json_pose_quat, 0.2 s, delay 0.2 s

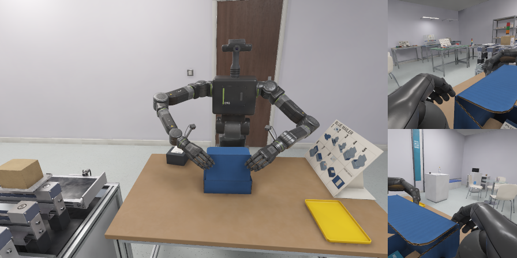R 565 -95 177, -3 69 -72, 82 43 37, 58, tips 14 10 124, 21 84 125, 4 83 125, -12 84 122, -28 86 109. L 548 101 178, 8 -69 -72, -88 29 -38, 60, tips 14 -8 124, 21 -83 125, 4 -83 125, -13 -84 122, -27 -85 109. Base. Camera 1474 29 727, -91 -20 -37, -20 98 -3
{"right": {"position": [0.565, -0.095, 0.177], "rotation": [0.186, -0.427, -0.824, -0.323], "gripper": 0.058, "thumb": [0.014, 0.010, 0.124], "index": [0.021, 0.084, 0.125], "middle": [0.004, 0.083, 0.125], "ring": [-0.012, 0.084, 0.122], "little": [-0.028, 0.086, 0.109]}, "left": {"position": [0.548, 0.101, 0.178], "rotation": [0.159, 0.490, -0.788, 0.338], "gripper": 0.060, "thumb": [0.014, -0.008, 0.124], "index": [0.021, -0.083, 0.125], "middle": [0.004, -0.083, 0.125], "ring": [-0.013, -0.084, 0.122], "little": [-0.027, -0.085, 0.109]}, "base": [0.000, 0.000, 0.000]}

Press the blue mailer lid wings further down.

{"right": {"position": [0.560, -0.095, 0.176], "rotation": [0.185, -0.428, -0.823, -0.324], "gripper": 0.055, "thumb": [0.018, 0.013, 0.124], "index": [0.021, 0.083, 0.125], "ring": [-0.012, 0.083, 0.122]}, "left": {"position": [0.544, 0.100, 0.177], "rotation": [0.155, 0.496, -0.782, 0.344], "gripper": 0.057, "thumb": [0.017, -0.011, 0.124], "little": [-0.027, -0.086, 0.109]}}
